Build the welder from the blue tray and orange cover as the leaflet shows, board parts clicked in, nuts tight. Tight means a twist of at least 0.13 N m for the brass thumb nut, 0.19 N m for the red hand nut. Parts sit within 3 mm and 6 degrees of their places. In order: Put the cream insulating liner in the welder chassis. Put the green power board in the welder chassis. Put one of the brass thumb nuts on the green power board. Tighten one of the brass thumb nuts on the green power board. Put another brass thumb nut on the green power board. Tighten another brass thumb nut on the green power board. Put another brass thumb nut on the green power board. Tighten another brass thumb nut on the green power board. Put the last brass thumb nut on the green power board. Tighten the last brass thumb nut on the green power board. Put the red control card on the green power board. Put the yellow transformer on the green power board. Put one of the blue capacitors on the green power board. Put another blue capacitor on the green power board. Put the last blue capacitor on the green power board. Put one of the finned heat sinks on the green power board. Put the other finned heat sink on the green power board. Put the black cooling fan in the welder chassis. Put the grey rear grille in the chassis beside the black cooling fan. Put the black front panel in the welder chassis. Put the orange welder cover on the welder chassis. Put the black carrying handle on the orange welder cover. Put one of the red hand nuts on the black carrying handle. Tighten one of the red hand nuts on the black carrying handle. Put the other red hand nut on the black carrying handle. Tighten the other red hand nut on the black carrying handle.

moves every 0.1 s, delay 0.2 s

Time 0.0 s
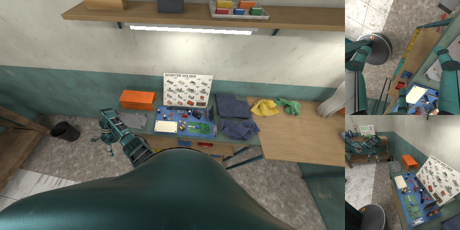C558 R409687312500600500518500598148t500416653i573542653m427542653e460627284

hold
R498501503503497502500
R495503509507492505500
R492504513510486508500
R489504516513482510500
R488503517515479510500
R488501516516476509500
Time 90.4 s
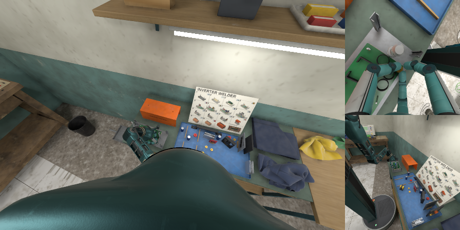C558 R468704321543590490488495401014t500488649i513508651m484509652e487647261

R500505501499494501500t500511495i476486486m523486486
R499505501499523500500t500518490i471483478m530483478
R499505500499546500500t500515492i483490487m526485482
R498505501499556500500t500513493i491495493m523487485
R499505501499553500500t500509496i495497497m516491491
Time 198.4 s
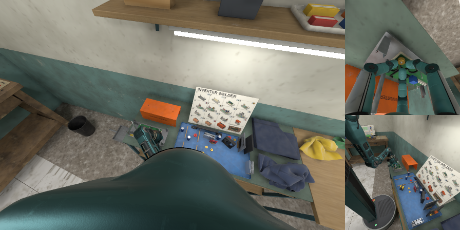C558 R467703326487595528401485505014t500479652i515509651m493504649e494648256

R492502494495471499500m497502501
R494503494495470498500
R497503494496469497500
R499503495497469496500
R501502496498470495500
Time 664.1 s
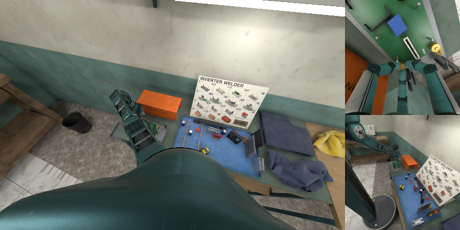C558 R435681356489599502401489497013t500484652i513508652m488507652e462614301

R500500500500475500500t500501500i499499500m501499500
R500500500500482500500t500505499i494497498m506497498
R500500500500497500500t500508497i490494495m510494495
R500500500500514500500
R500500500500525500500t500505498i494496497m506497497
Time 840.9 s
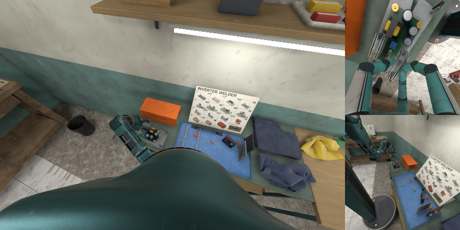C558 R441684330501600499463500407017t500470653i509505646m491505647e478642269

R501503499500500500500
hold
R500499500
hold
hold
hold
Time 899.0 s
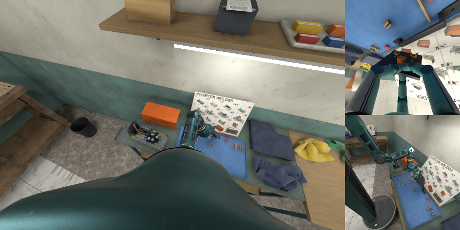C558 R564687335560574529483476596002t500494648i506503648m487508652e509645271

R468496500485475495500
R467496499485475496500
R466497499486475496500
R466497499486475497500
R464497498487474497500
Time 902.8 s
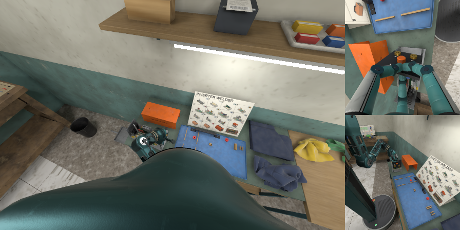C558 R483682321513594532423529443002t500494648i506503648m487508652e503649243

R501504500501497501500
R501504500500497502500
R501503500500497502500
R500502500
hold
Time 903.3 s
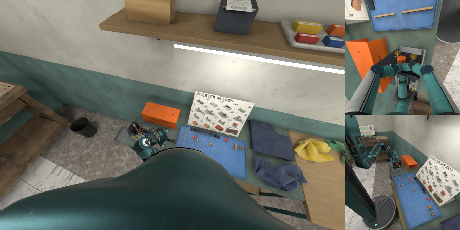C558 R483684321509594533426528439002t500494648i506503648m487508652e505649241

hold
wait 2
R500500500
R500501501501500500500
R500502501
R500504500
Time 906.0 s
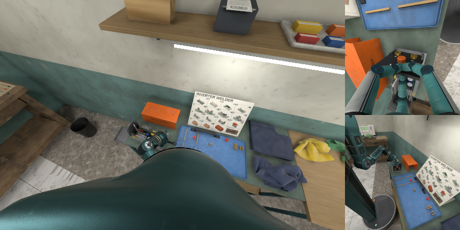C558 R483696322508594533427528438002t500494648i506503648m487508652e506649239

R500505500
R500505500
R500504500
hold
R500500500
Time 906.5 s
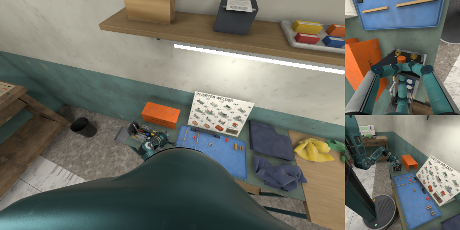C558 R483699322508594533427528438002t500494648i506503648m487508652e506649239

hold
hold
hold
hold
hold
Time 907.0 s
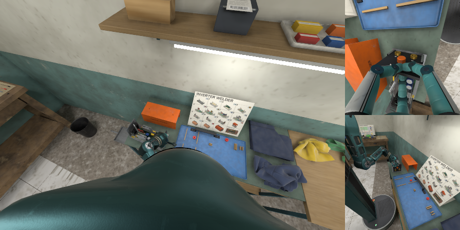C558 R483699322507594534427528438002t500494648i506503648m487508652e506649239

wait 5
Rt500520485i473485475m536479468
Rt500507495i487492490m522487485
Rt500491502i505503501m502499497
Rt500485504i513507504m495503500
Rt500484504i513508504m494503500
Rt500487503i513507504m494503501
Rt500497501i505503502m497502501
Rt500501500i501500501m500500501
Rt500503500
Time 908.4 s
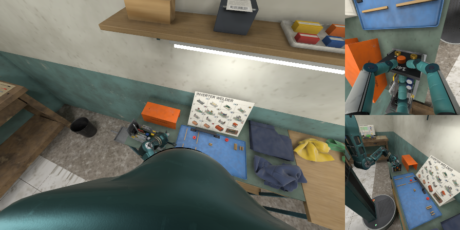C558 R483699322507594534427528438027t500477653i518510652m482511652e506649239

hold
hold
hold
R500483500
R499465501500501501500t500498500i501501500m498501500
R493459505501503505500t500492500i506504500m493504500
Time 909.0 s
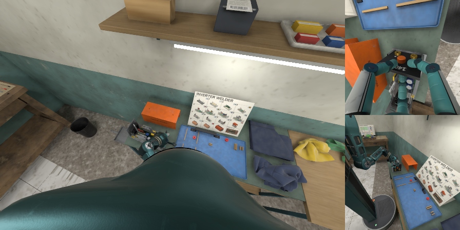C558 R483698322508594533427528438027t500478653i519511653m481511653e506649239

R486463510502506511500t500487500i511506500m489507500
R478479516503510518500t500484500i515508500m485508500
R473496520503514523500t500483500i516509500m484509500
R474505521502517524500t500482500i516510500m484509500
R477505520501519524500t500482499i516509499m484509499
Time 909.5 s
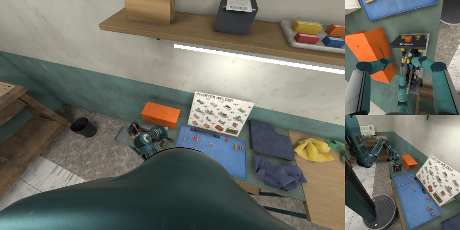C558 R475682327492593537415513448055t500463653i531518653m469518653e502649244

R480504519500521523500t500482499i517510499m484509499
R484504518499522522500t500482500i517510500m483510500
R487504517498522521500t500482500i517510500m483510500
R490503516497523520500t500483500i516509500m484509500
R493502516495524518500t500483499i515509499m485509499
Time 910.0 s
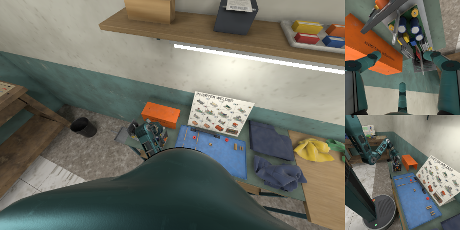C558 R463684338469583545405473485112t500435653i556532653m445532653e497649253

R495502516494524517500t500490500
R497502515494525516500t500495500
R499502514494526515500
R502501514493526514500
R503500515493526514500
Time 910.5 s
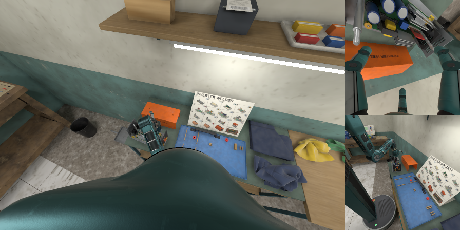C558 R459686346466577554423444531148t500416652i573542652m427542652e493647262

R504500515493526513500
R505500515492526513500
R506498516492527512500
R506497517493527512500
R506497518494527512500
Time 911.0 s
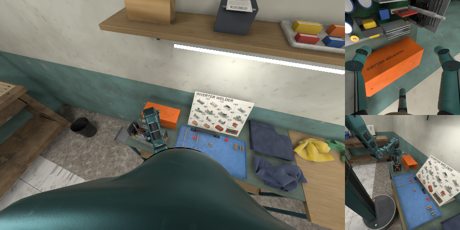C558 R461686355475577558465437569148t500416652i574542652m427542652e492644272

R507496519494527512500
R507494519494527513500
R506494519494527513500
R506493520494527513500
R506492520495527514500
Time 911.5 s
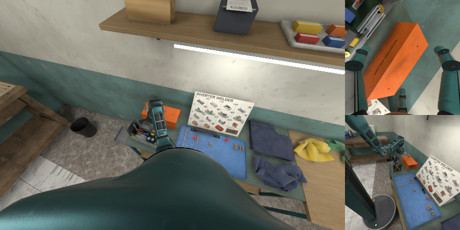C558 R465683365488580558520444581148t500416652i574542652m427542652e492640282

R506491519495527514500
R505491518494526514500
R504490517493525515500
R504490516493525515500
R503489515492525516500
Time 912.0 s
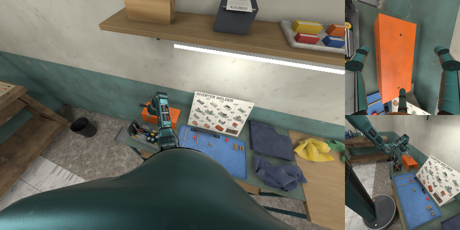C558 R468679376495585553570465562148t500416652i573542652m427542652e494635291

R502488514491524516500
R501488512489523517500
R501487510488522517500
R500486508488521517500
R499485506487519517500
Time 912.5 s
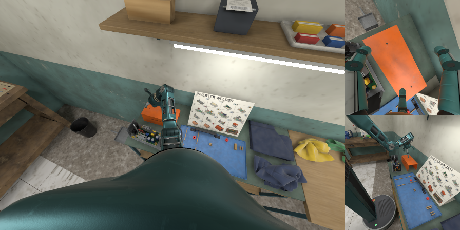C558 R469673383490592539597500525148t500416652i573542652m427542652e497629299

R498485504487517516500
R498485503487514514500
R498487501488512513500
R498487500489510512500
R498488499490507510500
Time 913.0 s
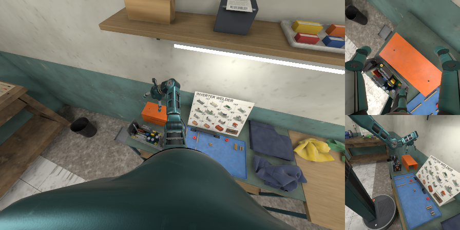C558 R467665385472594521595530489148t500416652i573542652m427542652e501624305

R499490499492505508500
R500495499496503504500
R500498500499501501500
hold
hold
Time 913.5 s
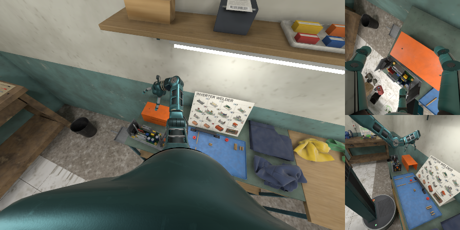C558 R466660384461591511588540473148t500416652i573542652m427542652e503621308

R500501500
R500505500e500505500
R500512500e500512500
R500519500e500519500
R500524500e500522499
R500526500e500522499
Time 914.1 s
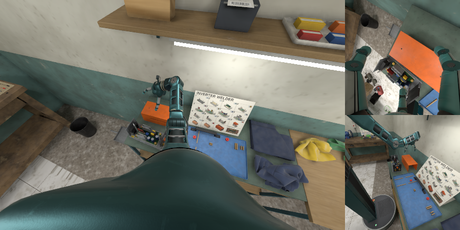C558 R466660385461592511588540474148t500416652i573542652m427542652e503620308

R500524500e500521500
R500521500e500521500
R500520500e500521500
R500520500e500521500
R500518500e500521500
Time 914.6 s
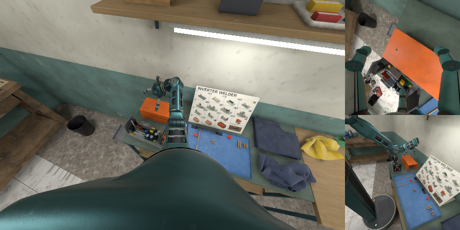C558 R466662385461591511588540474148t500416652i573542652m427542652e503620308

R500512500e500519500
R500505500
hold
hold
hold
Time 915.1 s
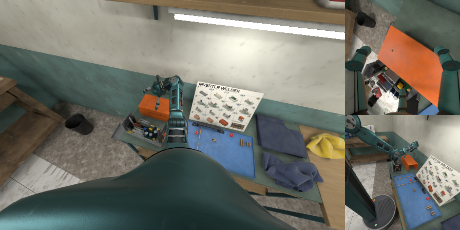C558 R466660385461591511588540474148t500416652i573542652m427542652e503621307

hold
R500506500
R500510500
hold
R500502500
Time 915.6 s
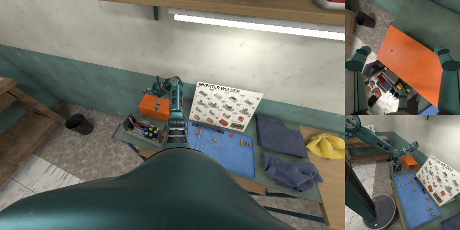C558 R466662384461592511588540474148t500416652i573542652m427542652e503621308

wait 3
Rt500496498i503502499m497502499
Rt500488493i510506494m489506494
Rt500479487i517510489m483510489
Rt500480486i518510487m482510487
Rt500486489i513507490
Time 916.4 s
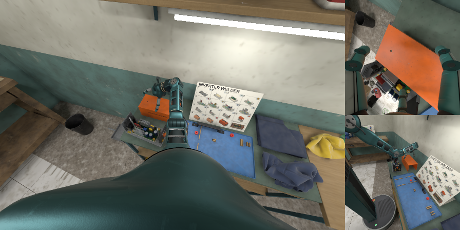C558 R466663385461592511588540474148t500411650i577544651m423544651e503622307

Rt500494494
Rt500499498
hold
Rt500507505i498499501m502499501
Rt500508507i492495505m508496505
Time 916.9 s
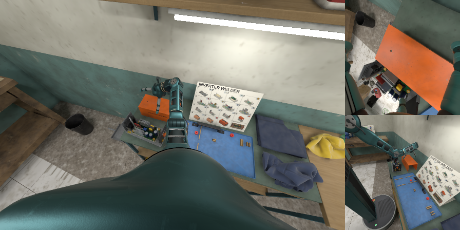C558 R466663385461592511588540474148t500391635i594555638m406554638e503622307

Rt500505504i499500500m500500499
Rt500507503i490494506m509495506
Rt500501501i499500500m500500499
Rt500502502i497498502m504498502
Ri497498502m503498502
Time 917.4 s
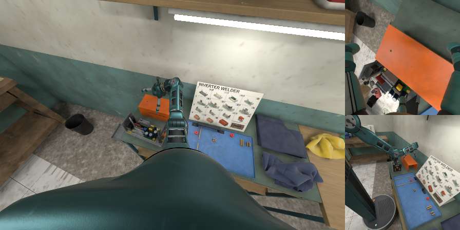C558 R466663385461592511588540474148t500401642i587551642m412551642e503622307

Rt500503503m504498503
Rt500510505i484491508m515491508
Rt500501501i499500501m501500501
R500501499t500507503i491495505m509495505
R500510499501500501500t500517506i478487507m522487507
R500520499t500498499i504503498m496502498
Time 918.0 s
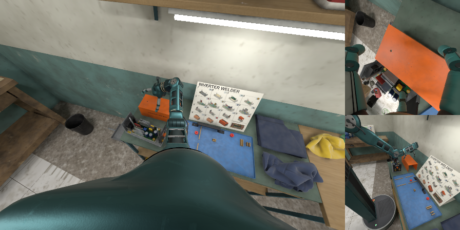C558 R466663385461592511588540474148t500407646i577545648m422545647e503622307

R501521499
R501517500
R500510500i507504496m493504496
hold
hold
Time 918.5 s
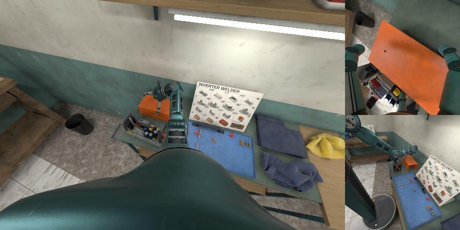C558 R466671384460591512587541474148t500405646i581547647m419547646e503622307

Rt500510507i497499502m502499502
Rt500514508i492496506m507496506
Rt500512506i490494507m510494507
Rt500508502i489494506m511493506
Rt500505500i489494503m512493503
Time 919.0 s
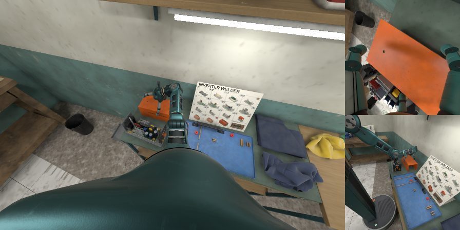C558 R466672384460591512587541474148t500412650i581547647m418547647e503622307

Ri496498501m507496501
Rt500502500i502501500m498501500
Rt500503500i502501500m497502500
Rt500508500
Rt500509500i501501499m498501499
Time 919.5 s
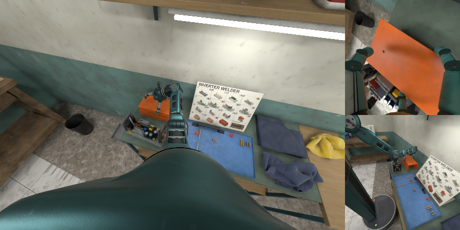C558 R466672384460591512587541474148t500421652i573542651m427542651e503622307

Rt500508500
Rt500505500
Rt500503500
Rt500503500
Ri501500500
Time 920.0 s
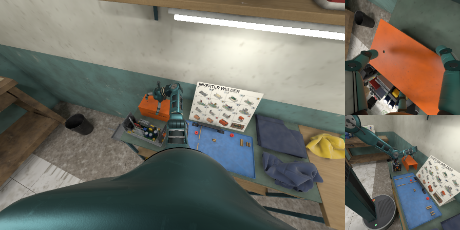C558 R466672384460591512587541474146t500432652i576544650m423544650e503622307

Rt500502500
hold
Rt500501500
Rt500501500
Rt500501500
Rt500493501i494496503m505497502
Rt500506502i478487507m521488507
Rt500495500i496497502m503498502
Rt500502499i502501499m496502498
Rm496502498
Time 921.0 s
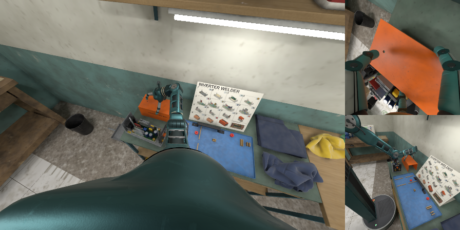C558 R466672384461591512587541474138t500436654i572542652m427542652e503622307

hold
Rt500502500i501501500
Rt500502500m499501500
hold
Rm499501500
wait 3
Rt500499502i484491506m516491506
Rt500515501i464479507m536479508
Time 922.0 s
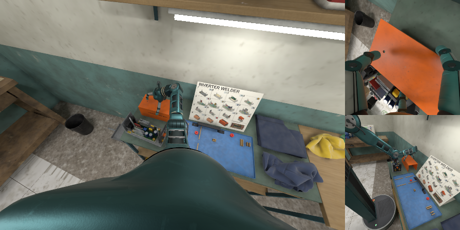C558 R466672384460591512587541474144t500437652i576544651m422545650e503622307

Rt500494499i499500500m504498501
Rt500497498m497501499
hold
Rt500501500
Rt500503500i501500500m499501499
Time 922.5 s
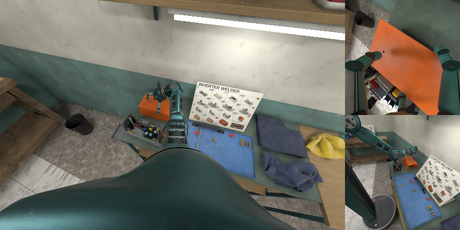C558 R466672384460591512587541474139t500436653i574543652m426543651e503622307

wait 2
Rm499501499
Rm498501499
hold
Rm498501499
Rt500500502i482490506m514492506
Rt500516501i461478507m535480508
Rt500531498i443467501m553469504
Rt500529496m551470502
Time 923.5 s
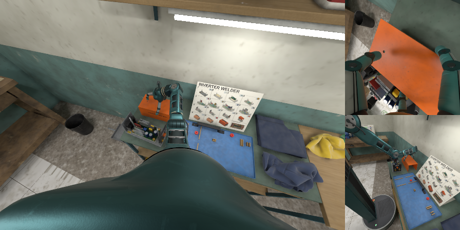C558 R466672384460591512587541474139t500439653i573542652m424544650e503622307

Rt500516497
Rt500503500
Rt500498501
hold
Rt500496501i451472501m546474503
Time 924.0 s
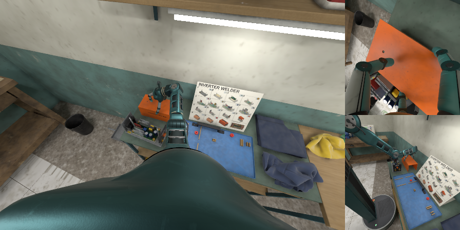C558 R466672384461591512587541474114t500468651i570540653m428542651e503622307

hold
Rt500501500i448470500m549472502
Rt500503499i447469500m550471502
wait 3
Rt500499500
hold
Rt500500501
Ri446469500
Rt500501500
Ri447469500
R499497499t500496501i452472502m545474504
R499484499t500494501i454473502m543475504
R499468500t500495501
R500453501t500501499i450471501m547473503
